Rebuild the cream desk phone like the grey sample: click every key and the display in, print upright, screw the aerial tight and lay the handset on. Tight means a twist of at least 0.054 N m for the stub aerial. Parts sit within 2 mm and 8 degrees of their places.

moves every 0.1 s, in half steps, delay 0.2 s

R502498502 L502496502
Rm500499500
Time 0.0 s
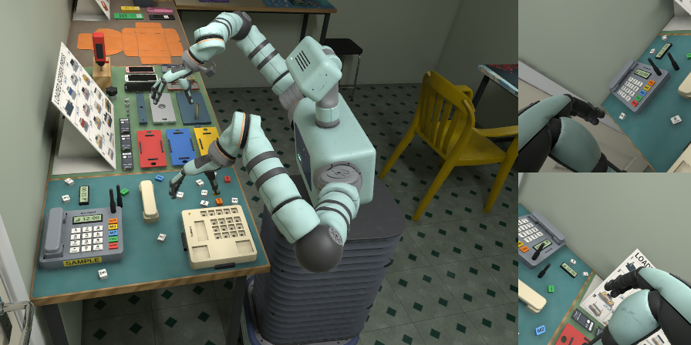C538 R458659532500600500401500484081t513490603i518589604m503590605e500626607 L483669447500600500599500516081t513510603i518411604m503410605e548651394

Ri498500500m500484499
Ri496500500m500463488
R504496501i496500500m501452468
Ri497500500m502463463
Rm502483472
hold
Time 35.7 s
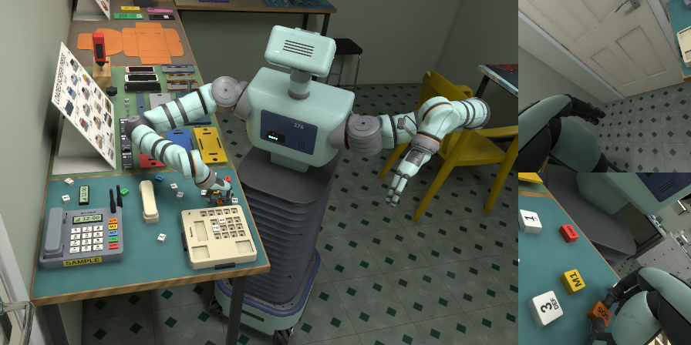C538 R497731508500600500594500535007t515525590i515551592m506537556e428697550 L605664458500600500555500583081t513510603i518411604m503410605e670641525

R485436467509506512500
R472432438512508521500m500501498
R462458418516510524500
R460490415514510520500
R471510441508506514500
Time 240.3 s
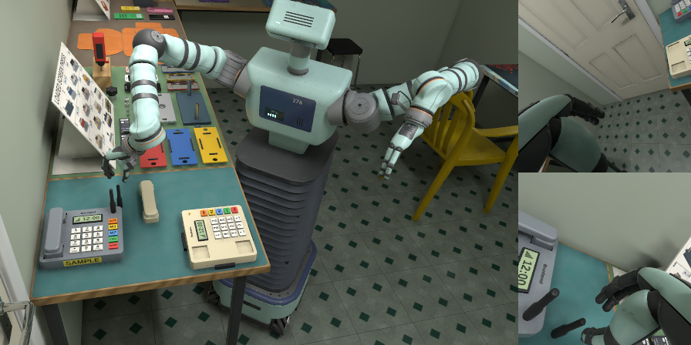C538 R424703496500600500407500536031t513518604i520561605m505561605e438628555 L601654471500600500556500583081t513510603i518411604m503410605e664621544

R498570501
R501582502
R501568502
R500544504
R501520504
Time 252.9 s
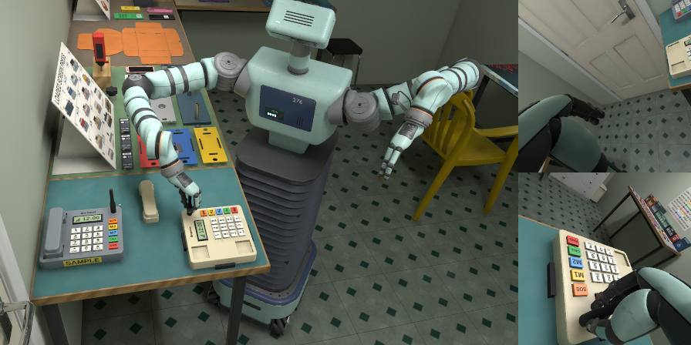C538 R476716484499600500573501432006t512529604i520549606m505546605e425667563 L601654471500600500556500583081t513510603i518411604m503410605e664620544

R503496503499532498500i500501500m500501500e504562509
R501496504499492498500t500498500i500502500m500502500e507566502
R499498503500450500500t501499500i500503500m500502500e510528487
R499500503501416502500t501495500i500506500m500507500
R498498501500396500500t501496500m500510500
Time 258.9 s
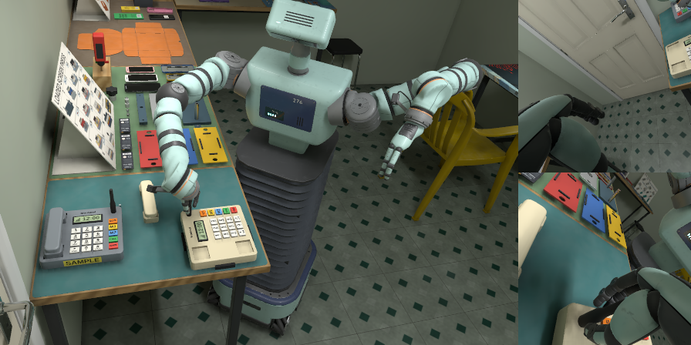C538 R477716484502600500516500599021t513523604i520556605m506556605e458655529 L601654471500600500556500583081t513510603i518411604m503410605e664620544

R498498505499384503500
R499498503499386503500t500502501i500496500m500496500
R499496503499388503500t500503501i500495500m500495500e486466514
R500496504500394500500t500504500i500494500m500495500
R500496504500414500500t500505500i500494500m500495500
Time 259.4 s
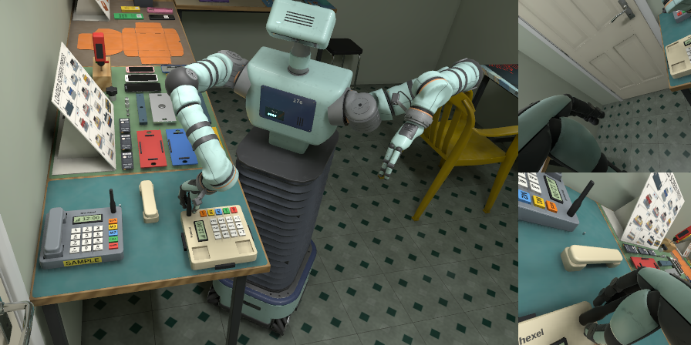C538 R477716484500600500419500559018t513524604i520554606m506555605e464642528 L601654471500600500556500583081t513510603i518411604m503410605e664620544

R500498504498440501500t500505500i500499500m500495500
R501498502500470500500t500505500i499500499m500495500
Rt500505500m500499500
Rt500502499i499494499m500498499
Rt500508497i499491498m499495497
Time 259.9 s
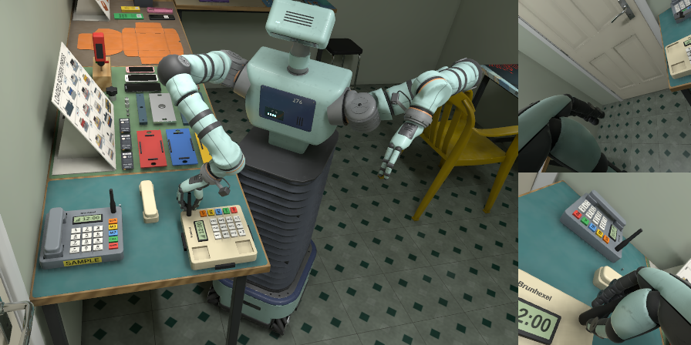C538 R476716485500600500400500504009t513529605i520553606m506549606e459636533 L601654471500600500556500583081t513510603i518411604m503410605e664620544

R501498502497508499500t501513495i499488497m499492496
R500498500497532499500t502515494i498488496m499491496
R497496499500560500500t502515494
R497496499500586500500
R499496498500604500500m500494497
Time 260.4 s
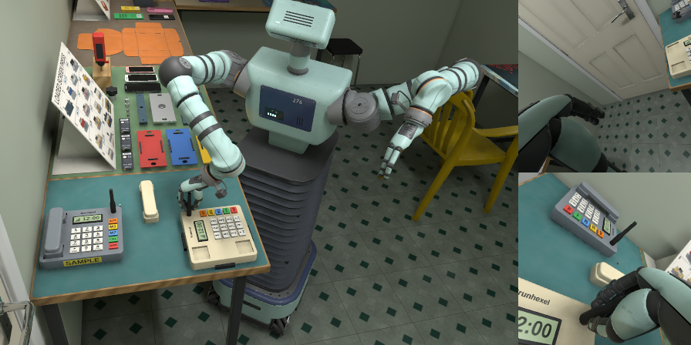C538 R476716484500600500402500520005t512531604i521551606m505547605e460637532 L601654471500600500556500583081t513510603i518411604m503410605e664620544

R497496499500612500500t504515494
R496496501498612501500
R496498501498612501500
R497498503500612500500
R495496504500612500500
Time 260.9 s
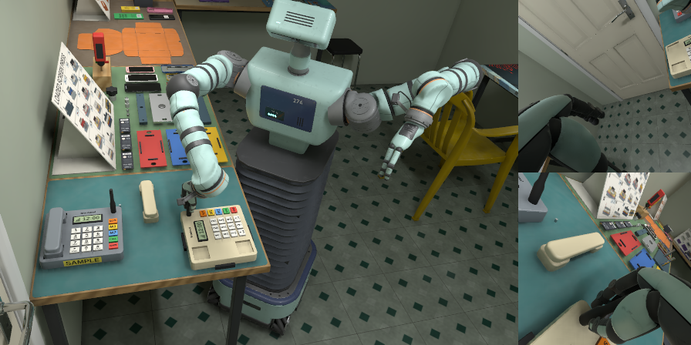C538 R476716484500600500463500593005t511531604i521551606m505546604e465646527 L601654470500600500556500583081t513510603i518411604m503410605e664620544

R495496504499612498500e441550525
R496498506499612498500
R497498508500614500500
R497496508500614500500t504516494m500496498
R497496508501612497500
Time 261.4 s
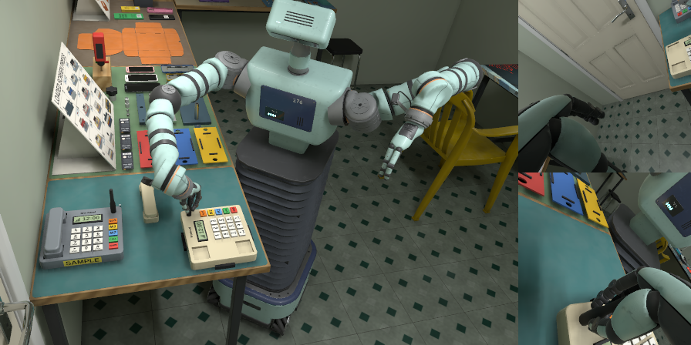C538 R476716483500600499563501578005t511530604i521550606m505545604e452658532 L601654470500600500556500583081t513510603i518411604m503410605e664620544

R497496508501612497500
R498496507499614498500
R498496507499614498500
R500496506499612496500
R502498506499612496500
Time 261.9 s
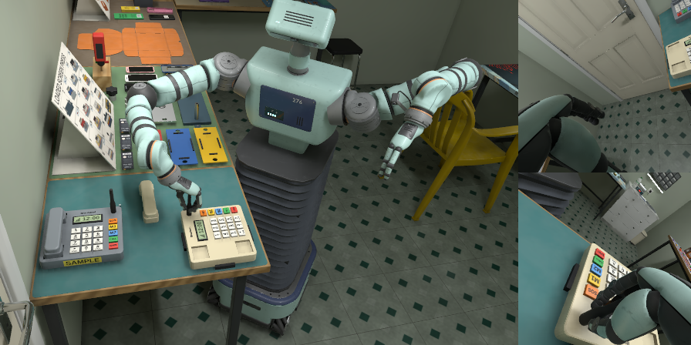C538 R475716484498600500596502471005t512530604i521550606m505545604e429671557 L601654471500600500556500583081t513510603i518411604m503410605e664620544

R502496506499604496500t503511497i498493498m500498499e481508540
R506496504499580496500t501503500i500498500m500499500e497542520
R507496502499556498500t500499500i500501500m500501500e524608506
R500496500499516498500t500499500i500502500m500502500e528600500
R496498501501470497500t501499499i500503500m500502500
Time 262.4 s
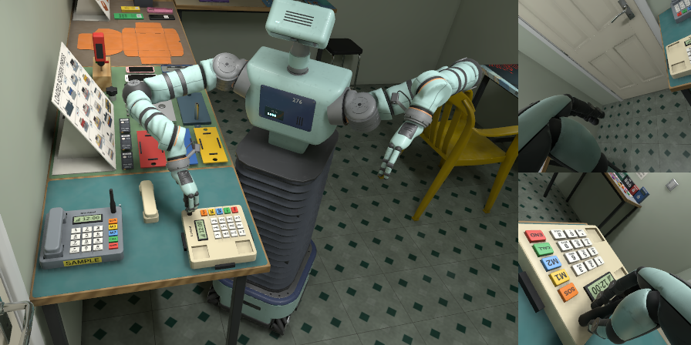C538 R476716485499600500544500410008t511528605i521550606m505546605e426683566 L601654471500600500556500583081t513510603i518411604m503410605e664620544

R499500503502430499500t501499499i500503500m500503500
R498498501500404500500t501495499i500506499m500507500
R498498501500392500500t501495500i499504499m500507500
R500498500500390500500i499502500m501506501
R502496499500390500500
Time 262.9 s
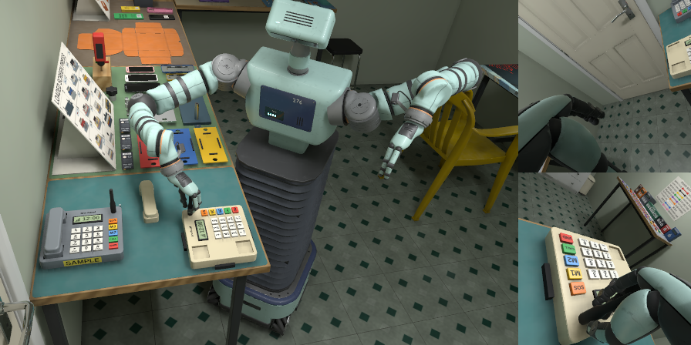C538 R475716484500600500585500448015t512525604i521555605m505551604e429685563 L601654471500600500556500583081t513510603i518411604m503410605e664621544

R501496502500390500500
R501496502500390500500m500501500
R503496501501392502500
R501494502499392503500
R501494502499390503500
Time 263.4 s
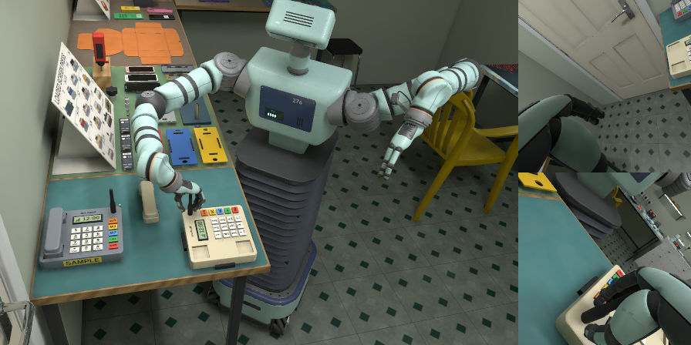C538 R476717484501600500587499549021t512522604i520557606m505556605e440671543 L601654471500600500556500583081t513510603i518411604m503410605e664621544

R501496502500390504500
R501496502500390504500
R500496504500390504500
R500496504500390504500t500501500i500497499
R498498505501390502500t500504500i500494499
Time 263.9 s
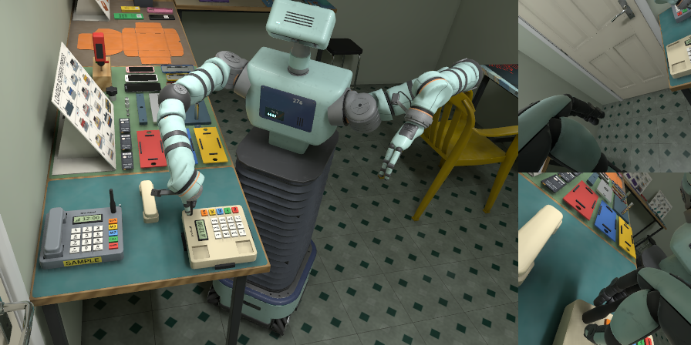C538 R476716484501600499490501600021t512522604i520557606m505556605e461652527 L602654471500600500556500583081t513510603i518411604m503410605e664620544

R498498505501392502500i500494500e500466506
R500496504499408503500t500504500
R501496504500430500500t500503500i500496500
R501498502500460500500t500503500i500494500
R499498503500486500500t500503500
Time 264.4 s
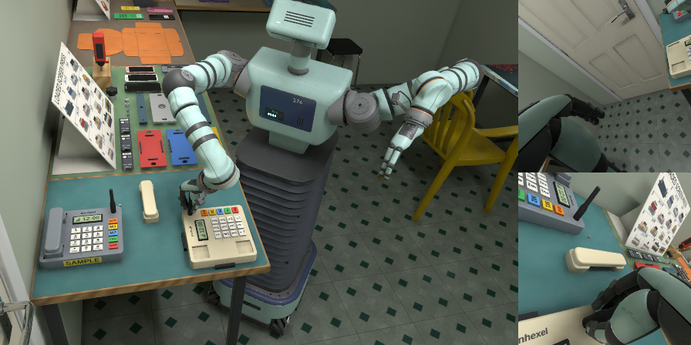C538 R476716484500600500418500557014t512526604i520551606m505556605e462644529 L601654471500600500556500583081t513510603i518411604m503410605e664620544

Rt500503500i500494500
Rt500502500i500499499
R499496503500504500500t501503499i499497498m500498499
R499496503500522500500t501506498i499496498m500496499
R499498503498546501500m500497499
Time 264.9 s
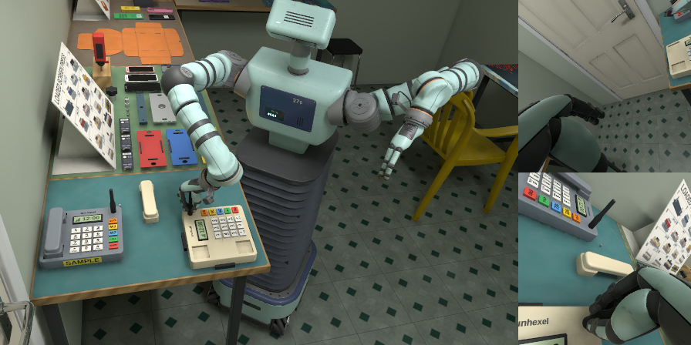C538 R476716484500600500412500547009t512529604i520546606m505556605e461642530 L601654470500600500556500583081t513510603i518411604m503410605e664620544

R497498503498574501500t501506498i499496499m500497499
R497498503500598500500t501507498i499496499m500497499
R499498503499608498500t501508497i499496498m500496498
R499498503499608498500t501509497i499495498m500495498
R500498504500608500500t501509497i498494498m499493498e470552510
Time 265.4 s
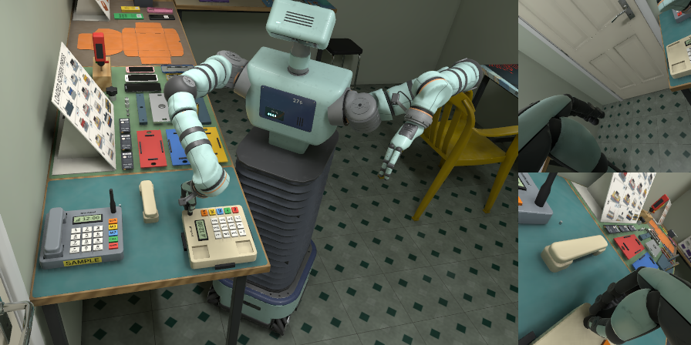C538 R476716484500600500469500595004t513532603i520544605m506555605e463650527 L601654471500600500556500583081t513510603i518411604m503410605e664620544

R500498504500608500500t501510496m499491497
R500498504499608498500
R501498502499608498500t500510496i499495498m500491497
R501498502500608500500m500491497
R501498502500608500500
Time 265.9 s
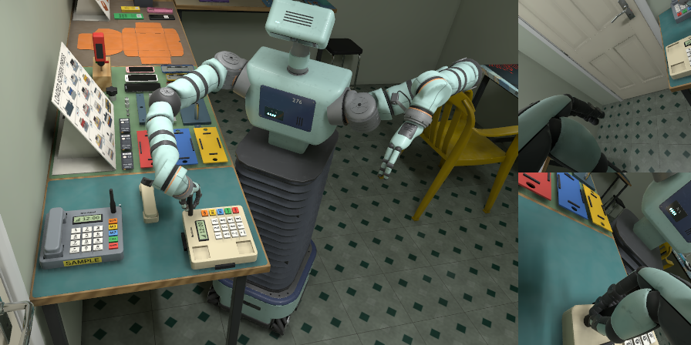C538 R475716484500600500559500581002t514534603i519541604m505555605e452661532 L601654471500600500556500583081t513510603i518411604m503410605e664620544

R503498501499610498500m499490496
R502498499497610499500e445568580
R502498499498610501500
R501498497498610501500
R502498499497610499500
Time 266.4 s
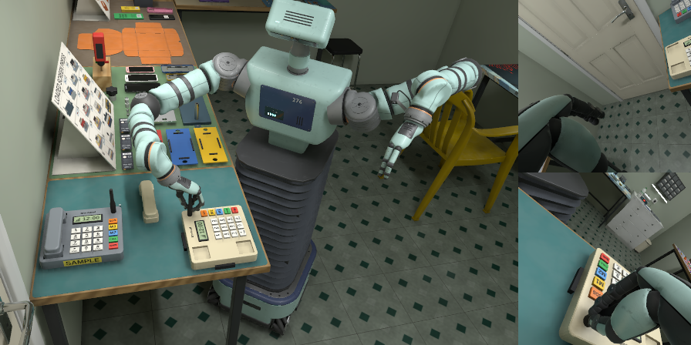C538 R475716485499600501599501489002t514533603i520540604m505554604e434678551 L601654471500600500556500583081t513510603i518411604m503410605e664620544

R502498499497608499500t499510497m500493498e485534549
R502496499497592499500t500504499i499498499m500497499
R499496498497568499500t500499500i500501500m500501500
R499496498498520501500
R497498499499468503500t500498500i500502500m500502500
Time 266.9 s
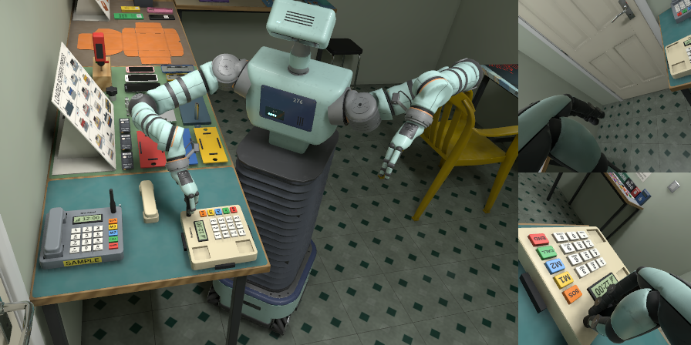C538 R476716485501600501547500412002t514532604i519540604m505554605e428687566 L602654471500600500556500583081t513510603i518411604m503410605e664621544

R497498499499428503500t500498500i500503500m500502500
R497498499498402501500t500496500i501506500m500505500
R497498497498390501500t499494500i501514500
R499498496498386501500i500515500m500502500
R501496497498386501500t499496501i500515501m501499501
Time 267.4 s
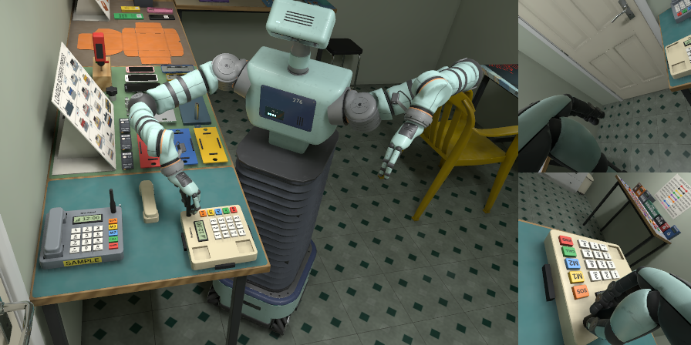C538 R476716485500600501584500446011t514528604i520545604m505558605e428685563 L601654471500600500556500583081t513510603i518411604m503410605e664620544

R503496501498388501500t499497501i499506501m501497501
R503494503498388501500i500499501
R503494501498388501500
R503494501499388503500i500497500
R503494501499388503500
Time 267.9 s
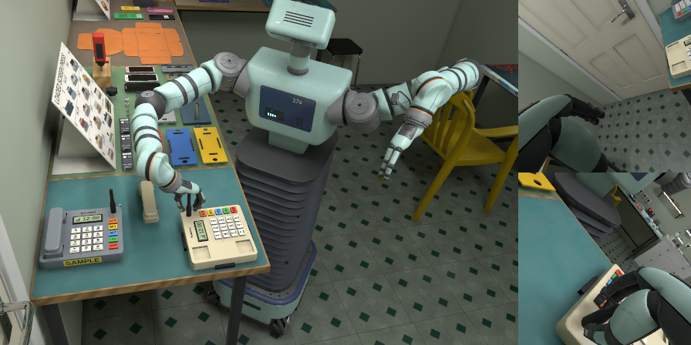C538 R475717484501600500582499557022t513522605i520558605m506557606e443668539 L601654471500600500556500583081t513510603i518411604m503410605e664620544

R503494501499388503500
R501496502499388503500
R499496503500386504500
R500494504500388504500t500502500i500499500m500497500
R500494504501388502500t500505500i500495500m500494500
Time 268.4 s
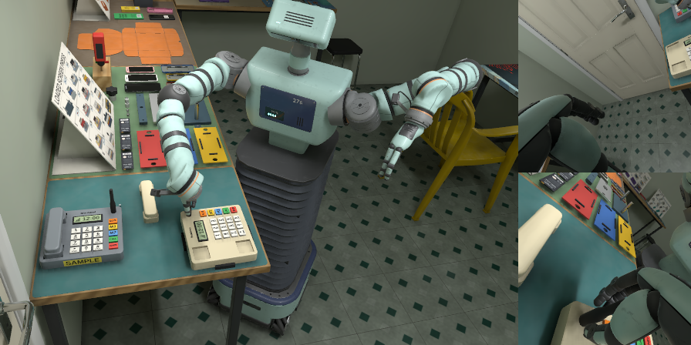C538 R476717484501600499491501600022t512522605i520557605m506557606e461653528 L601654471500600500556500583081t513510603i518411604m503410605e664620544

R500496504501390502500t500505500e502464506
R500496504501406502500t500505500i500495500m500494500
R499496503500428500500t500505500i500495500m500494500
R499496503500458500500t500505500i499500500m500494500
R499498503t500505500m500499499
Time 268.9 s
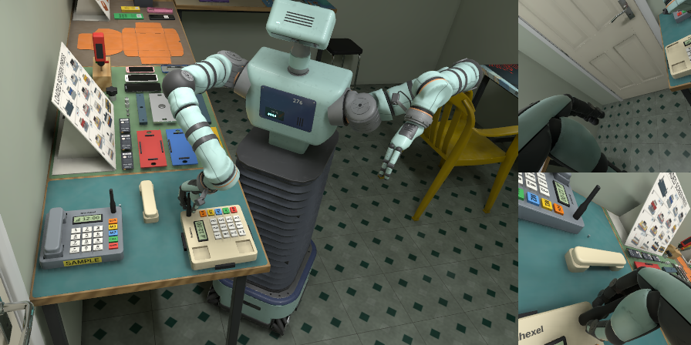C538 R476716484500600500415500552010t513528605i521552606m506549606e461643529 L601654471500600500556500583081t513510603i518411604m503410605e664621544

Rt500505498i499496499m499497498
Rt501510496i499492498m499495497
Rt501511496i499491498m499493497
R498498501498520501500t501511496i499491497
R496496501498548501500t501512496
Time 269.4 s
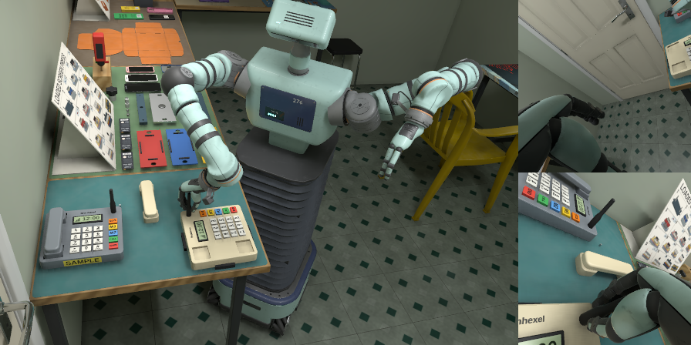C538 R476716484500600500412500547007t512530604i520552606m505548605e461642529 L601654471500600500556500583081t513510603i518411604m503410605e664621544

R496498500500576500500t502514495m500493497
R497498499500596500500t503516494i498492497
R496496500499608498500t504516494m500493496
R496498501499610498500m500492496
R494498502500610500500
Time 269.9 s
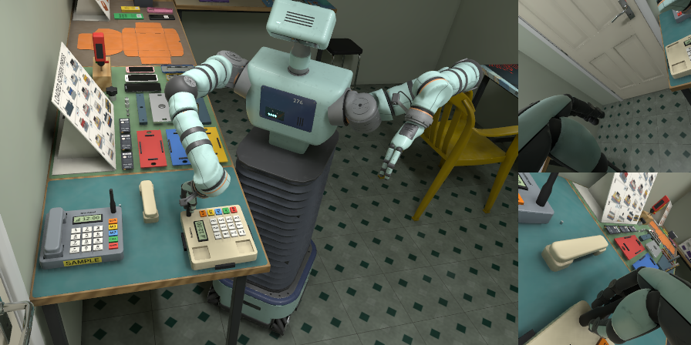C538 R476716484500600500468500595006t511530604i520551605m505548606e464650527 L602654471500600500556500583081t513510603i518411604m503410605e664621544

R495498504500610500500e452554521
R495498504498610501500
R493498505500612500500
R494498507500612500500
R494498507500610500500
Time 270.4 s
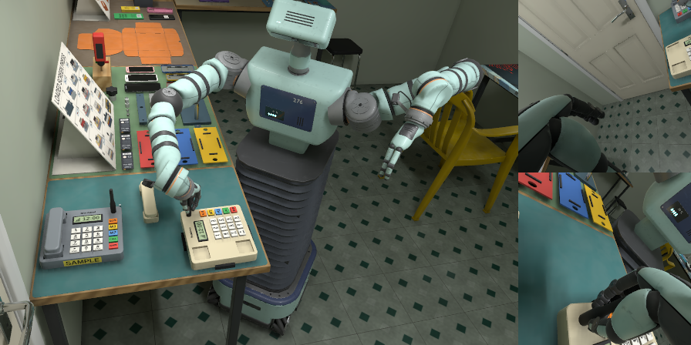C538 R476716483500600500566500575006t511530604i520551605m506547605e449664534 L601654471500600500556500583081t513510603i518411604m503410605e664620544

R495498509499610498500
R497498508499612498500
R497498508499612498500e454562580
R498498507499612498500
R498498507499612498500
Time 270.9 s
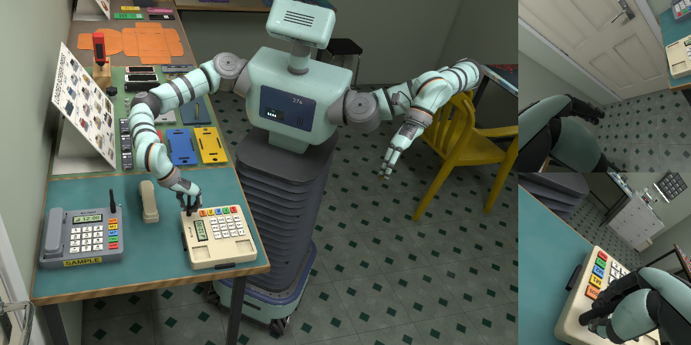C538 R475716484499600500598501479006t511530604i520551605m506547605e432680555 L601654471500600500556500583081t513510603i518411604m503410605e664620544

R500498506499608498500t504513495i499493498m499494497
R502496506499592496500t501506498i500497499m500497499
R503496503499570496500t500499500i500501500m500501500e501522513
R503496503499522498500t500499500
R503496501498470501500t500499500i499502500m500502500
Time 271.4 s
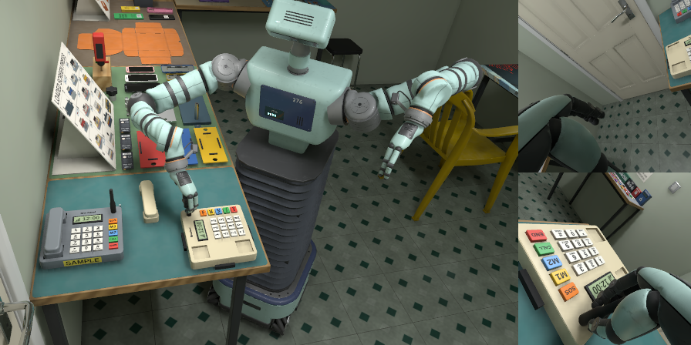C538 R475716484500600500548500412007t511529604i520551605m506547605e427686566 L601654471500600500556500583081t513510603i518411604m503410605e664620544

R501498502500428500500t501498500i500503500m500503500
R499498503500402500500t501496500i500505500m500506500
R500498500500394500500t501495500i500505500m500509500
R500496500500392500500i500502500
R500496500500390500500m500503500
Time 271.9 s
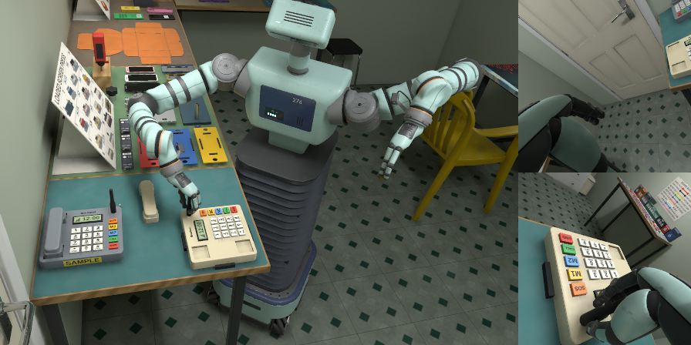C538 R475717484500600500585500448016t512526604i520555605m506552605e428685563 L601654471500600500556500583081t513510603i518411604m503410605e664620544

R500496500498390501500i500499500
R503496501498390501500m500499500
R503496501501390502500
R501496502501390502500
R501496502499390503500
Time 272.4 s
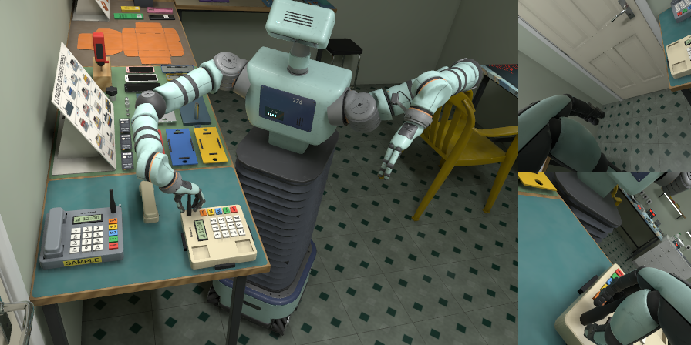C538 R475717484501600500582499558021t512523604i520556605m506557605e444667539 L601654471500600500556500583081t513510603i518411604m503410605e664620544

R501496502498390505500
R499496503500390504500
R500496504500388504500
R500496504499388503500t501502500i500498500m500498500
R498498505499390503500t501505500i500495500m500495500
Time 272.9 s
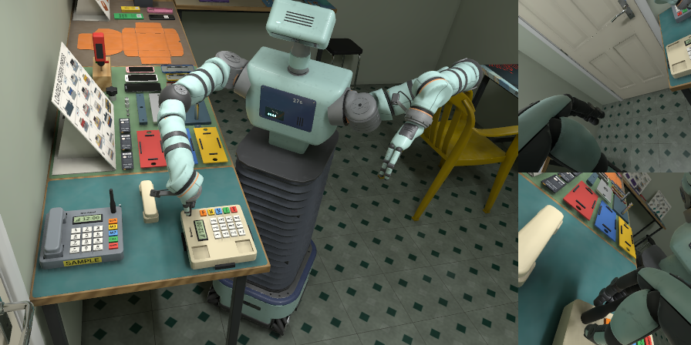C538 R476716483501600500490501600021t512522604i520556605m506557605e462653527 L601654471500600500556500583081t513510603i518411604m503410605e664620544

R498498505499392503500i500495500m500494500e498464507
R500498504501408502500t500504500i500495500m500494500
R499498503501430502500t500504500i500494500m500500499
R501498502500458500500t500504500i500499500
Rt500504500
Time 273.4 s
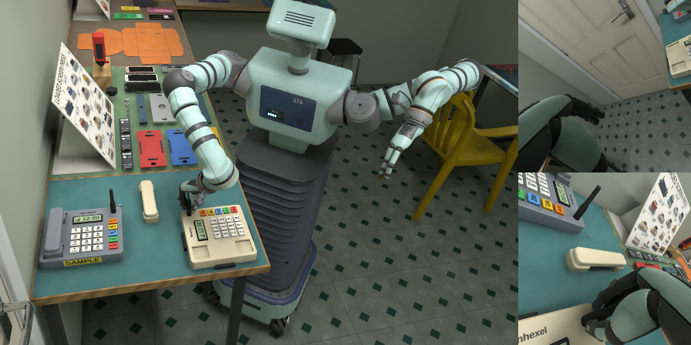C538 R476716484500600500415500553011t513528604i520551606m506552606e462643529 L601654471500600500556500583081t513510603i518411604m503410605e664620544

Rt500503499i499496499m500495499
Rt500507497i499493498m499492498
R499496503498502501500t501509496i499491497m499491497
R499496503498520501500t501510496m499491497
R498496505500544500500t501512496
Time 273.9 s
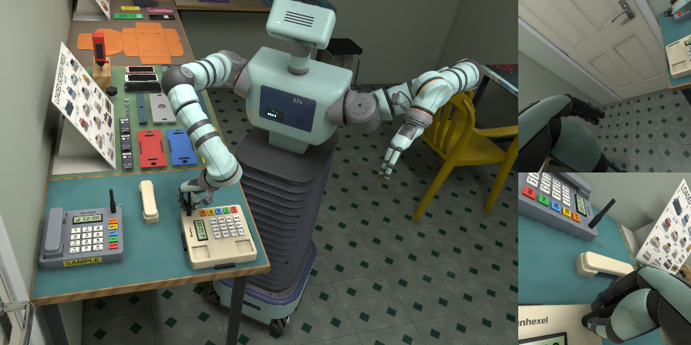C538 R476716484500600500412500548008t513530604i520549605m505552605e461642529 L601654471500600500556500583081t513510603i518411604m503410605e664620544

R497496503500570500500t501513495
R499496503500592500500t502514495i498494498m500492497
R499496503499602498500
R499498503499604498500m500491496e488550498
R497498503500602500500
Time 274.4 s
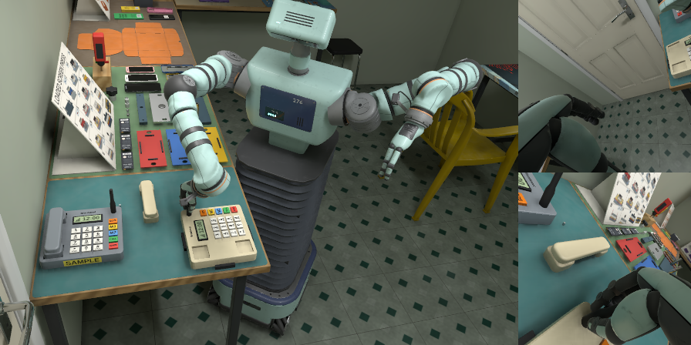C538 R476716484500600500465500594007t513530604i520548605m505551606e463649527 L601654471500600500556500583081t513510603i518411604m503410605e664620544

R497498503500602500500
R499498503500602500500
R498498505500604500500
R498498505500604500500
R497498503500604500500e428564563
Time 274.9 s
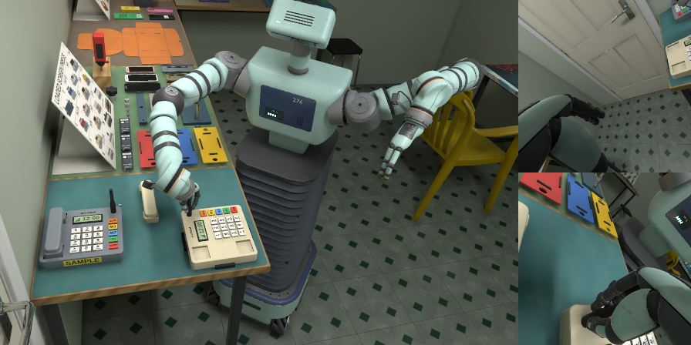C538 R475717484500600500560500580007t514530604i520548605m505551605e450662533 L601654471500600500556500583081t513510603i518411604m503410605e664620544

R497498503497604499500
R498498505497602499500t500513495i498492497
R498498505499604498500
R499498503499604498500
R499498503498604501500i499494498e471546567
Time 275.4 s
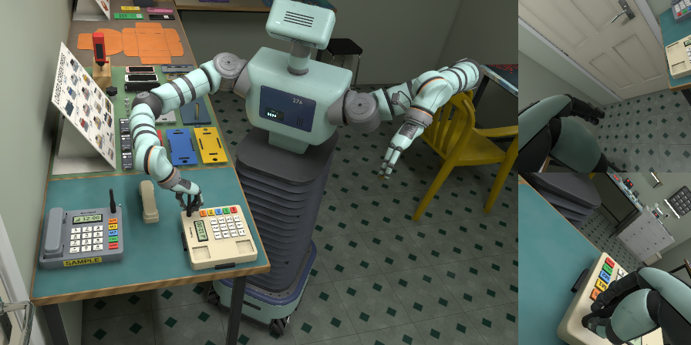C538 R475717484499600500600501503006t512530604i520547605m505551605e435676548 L601654471500600500556500583081t513510603i518411604m503410605e664621544

R499498503498602501500
R498496501497588499500t506513496m499487495
R498496501497568499500
R498496501498540501500
Rt508513496m500486494
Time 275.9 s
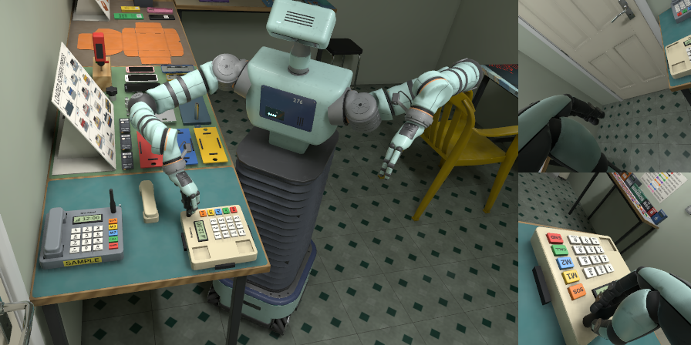C538 R476717485500600501564500423005t509532603i520545605m505553606e428686565 L602654471500600500556500583081t513510603i518411604m503410605e664621544

R496496500
Rt509513495m499485493
Rt508511497m498488495
Rt503505499i499498499m499495498
R495496498t500499500i500501500m501500500
Rt500499500m501501500
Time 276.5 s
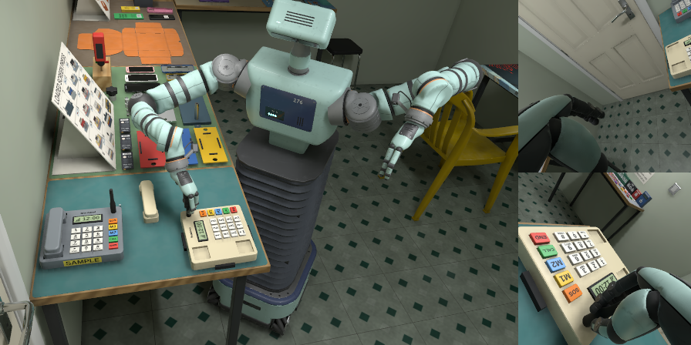C538 R476716485501600500554500416005t509532604i520545605m505554607e427687567 L602654471500600500556500583081t513510603i518411604m503410605e664621544

R497492497t500498500i500502500m501501500
R497478497t500498500i500503500m500502500
R497464497t500495500i500505500m500504499
R497450499t502489500i500511499m500508498
R501436502t503490501i498513500m499505499
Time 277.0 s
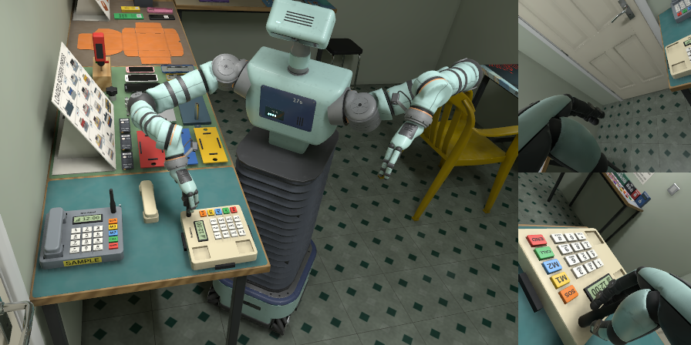C538 R475714484501600500554500416011t508529604i522550605m506556607e427686566 L601654471500600500556500583081t513510603i518411604m503410605e664621544

R502436506i499509500m499502499
R502444506500500500500t502496500
R501458502t502498500m500499500
R500474500i500499500
R501486502
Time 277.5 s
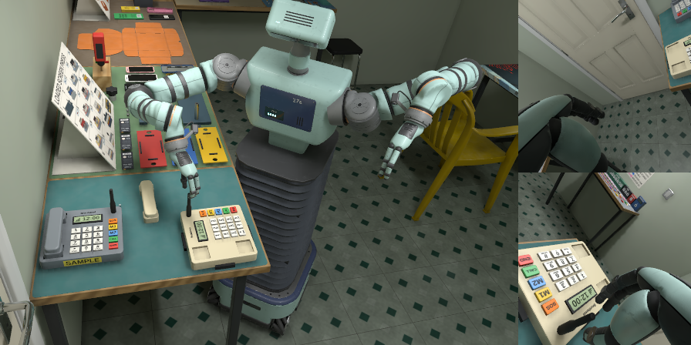C538 R475699484500600500554500416030t511519604i520561605m505561605e426678563 L601654471500600500556500583081t513510603i518411604m503410605e664620544

hold
hold
R493480505500494500500t500498500i500502500m500502500
R485464510500484500500t500492500i500508500m500507500
R463468521500466500500t500487500i500513500m500513500
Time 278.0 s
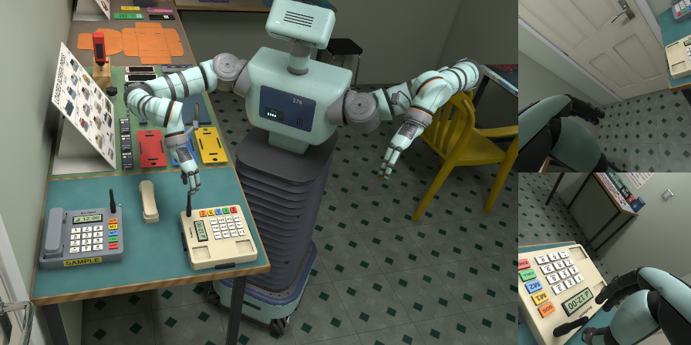C538 R475696484500600500555500416030t513518604i520560605m505561605e426676563 L601654471500600500556500583081t513510603i518411604m503410605e664621544

R443478529500450500500t500488500i500512500
R435488532500442500500
R436496534500436500500m500503500
R438500533500434500500
R441504530501436502500
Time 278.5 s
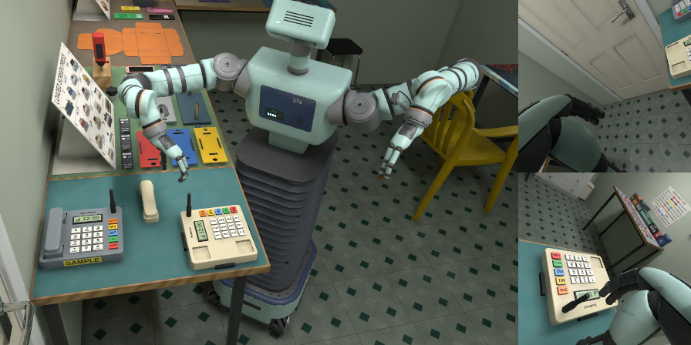C538 R462690491500600500584500446056t512505604i520574605m505574605e423670567 L601654471500600500556500583081t513510603i518411604m503410605e664621544

R445514528501436502500
R449528529501436502500
R459540522501442502500
R472548515503450501500
R487546510503464501500
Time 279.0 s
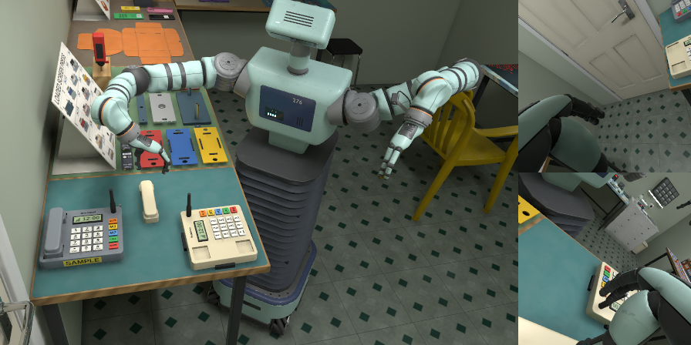C538 R446697499501600499600499509058t512504604i520574605m505574605e423663565 L601654471500600500556500583081t513510603i518411604m503410605e664621544

R498536505501476502500
R500518504499488503500
R501502502501496502500
R501498502
hold
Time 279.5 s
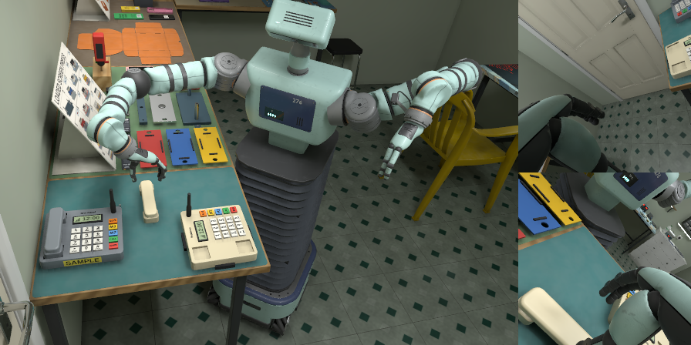C538 R444705500500600500596500529058t512504604i520574605m505574605e425663562 L601654471500600500556500583081t513510603i518411604m503410605e664621544

hold
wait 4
R501518502
R501540504
R501558504
R501568502498500501500
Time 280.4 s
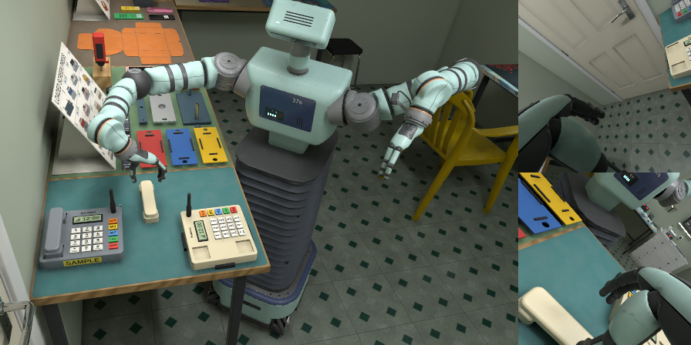C538 R444707499500600500596500529058t512504604i520574605m505574605e425664562 L601654471500600500556500583081t513510603i518411604m503410605e664620544

R501560502
R501540502
R501518504
hold
hold
